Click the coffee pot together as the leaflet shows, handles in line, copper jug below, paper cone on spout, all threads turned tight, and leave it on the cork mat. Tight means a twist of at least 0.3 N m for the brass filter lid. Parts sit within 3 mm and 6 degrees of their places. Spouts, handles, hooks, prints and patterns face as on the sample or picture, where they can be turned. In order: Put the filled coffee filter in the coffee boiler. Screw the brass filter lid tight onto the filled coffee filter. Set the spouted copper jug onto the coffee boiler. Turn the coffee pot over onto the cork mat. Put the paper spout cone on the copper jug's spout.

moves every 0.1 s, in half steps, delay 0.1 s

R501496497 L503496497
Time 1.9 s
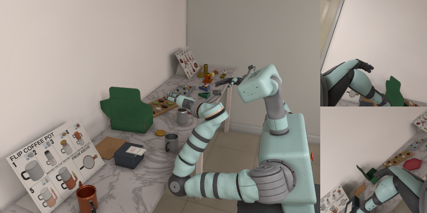C524 R579626595415517451454518587081t513490603i518589604m503590605e669676583 L515607502490532594594534499081t513510603i518411604m503411605e511668448

Lt500501500i500498500
Lt500507497i500492496m500495498
Lt500513493i500486493m500489494
Lt499517489i500482488m500483489
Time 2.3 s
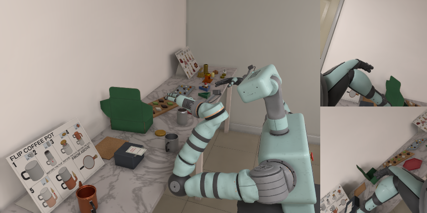C524 R579626595415517451454518587081t513490603i518589604m503590605e669675583 L515607502490532594594534499081t513517601i518406602m503406603e511667448

Lt500514489i500485489
Lt500509492i500490492m500491493
Li500493494m500494495
Li500495495
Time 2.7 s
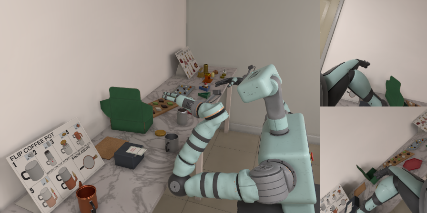C524 R579626595415517451454518587081t513490603i518589604m503590605e669675583 L515607502490532594594534499081t513530590i518392594m503392593e511667448

Lt500501499i500496496
Rt500499500i500502500 Li500497495
Rt500494498i500507497m500504498 Li500497495
Rt498487493i500514492m500511494 Li500498496
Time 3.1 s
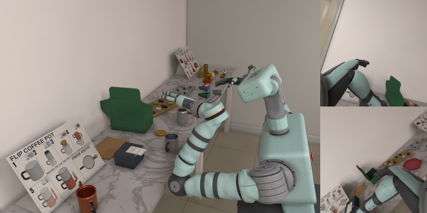C524 R579626595415517451454518587081t512488603i518590604m503590605e669675583 L515607502490532594594534499081t513531589i517390591m503389591e511667448

Rt500483489i500518488m500513491 Li500500499
Rt500485488i500515488m500514490
Ri500509492m500512491
Ri500505494
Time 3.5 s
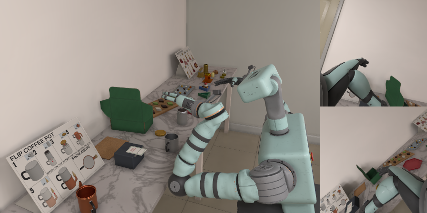C524 R579626595415517451454518587081t512472592i518607594m503605595e669675583 L515607502490532594594534499081t513531589i518389589m503389591e511667448

Rt501498498
hold
R503492497e506492499 L502494495
R505482496e523470492 L505482496e502488490
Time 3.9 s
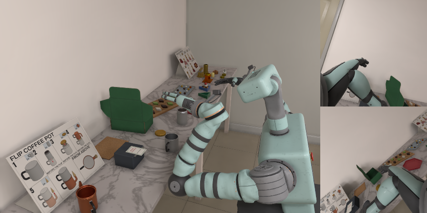C524 R579626595415517451454518587081t513469589i518610590m503611591e670675582 L515606502490532594594534499081t513531589i518390589m503389591e511667448

R506468495501500502500e534448487 L506466495501500502500e508474483
R508456494e536434488 L509456491e514464478
R506448493e532426492 L507450492e515460480
R500444496e525422498 L503444497e515454485
